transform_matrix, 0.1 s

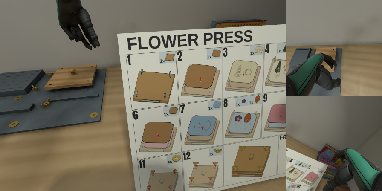R 450 -341 338, 43 0 -91, 91 0 43, 96, tips 15 -12 123, 21 106 124, 4 106 125, -13 107 122, -28 104 102. L 678 196 181, -9 -39 -92, -69 -64 34, 41, tips 15 -19 124, 24 -74 126, 6 -76 125, -10 -40 66, -21 -39 59. Base. Head 3 20. Camera 232 5 312, 79 5 -62, 5 -100 -2
right matrix: 0.005 0.905 0.425 0.450 1.000 -0.003 -0.003 -0.341 -0.002 0.425 -0.905 0.338; gripper: 0.096; thumb: 0.015 -0.012 0.123; index: 0.021 0.106 0.124; middle: 0.004 0.106 0.125; ring: -0.013 0.107 0.122; little: -0.028 0.104 0.102
left matrix: 0.718 -0.690 -0.092 0.678 -0.664 -0.640 -0.387 0.196 0.208 0.339 -0.918 0.181; gripper: 0.041; thumb: 0.015 -0.019 0.124; index: 0.024 -0.074 0.126; middle: 0.006 -0.076 0.125; ring: -0.010 -0.040 0.066; little: -0.021 -0.039 0.059
base: 0.000 0.000 0.000
head: 0.051 0.348

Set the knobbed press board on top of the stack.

right matrix: 0.004 0.905 0.426 0.449 1.000 -0.003 -0.003 -0.341 -0.002 0.426 -0.905 0.338
left matrix: 0.760 -0.647 -0.052 0.695 -0.636 -0.727 -0.259 0.243 0.130 0.230 -0.965 0.159; middle: 0.006 -0.074 0.125; little: -0.021 -0.039 0.060
